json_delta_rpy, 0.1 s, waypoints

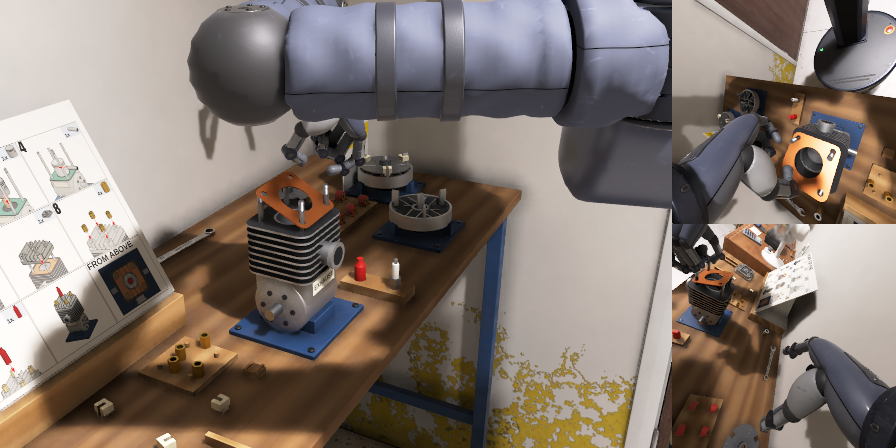R 600 -327 1092, 0 0 -100, 48 88 0, 96, tips 15 -12 123, 24 104 125, 7 106 125, -10 40 66, -21 39 59. L 448 -51 1026, 50 9 -86, 64 63 44, 23, tips 17 -21 106, 16 -74 108, 6 -43 74, -10 -40 66, -22 -39 60. Base. Camera 176 841 1380, 24 -88 -42, -97 -25 -1

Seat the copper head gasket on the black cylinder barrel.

{"right": {"position": {"x": 0.3, "y": 0.4, "z": 0.6}, "rotation": {"roll": -0.2, "pitch": 0.0, "yaw": -0.1}, "thumb": {"thumb_x": -0.1, "thumb_y": -0.1, "thumb_z": 0.0}, "index": {"index_x": 0.0, "index_y": 2.3, "index_z": -1.5}, "middle": {"middle_x": 0.0, "middle_y": 0.2, "middle_z": 0.0}, "ring": {"ring_x": 0.0, "ring_y": -0.2, "ring_z": -0.8}, "little": {"little_x": 0.3, "little_y": 0.0, "little_z": 0.0}}, "left": {"position": {"x": -4.6, "y": 5.6, "z": -1.3}, "rotation": {"roll": -1.4, "pitch": 2.0, "yaw": -12.0}, "grip": 0.25, "thumb": {"thumb_x": -0.3, "thumb_y": 0.0, "thumb_z": 0.9}, "index": {"index_x": -0.1, "index_y": -1.4, "index_z": -0.5}, "middle": {"middle_x": 0.0, "middle_y": -0.2, "middle_z": -0.4}, "ring": {"ring_x": -0.1, "ring_y": 0.2, "ring_z": -0.5}, "little": {"little_x": 0.2, "little_y": 0.0, "little_z": 0.1}}, "base": {"forward": 0.6, "left": 0.0, "turn_left": 0.0}}
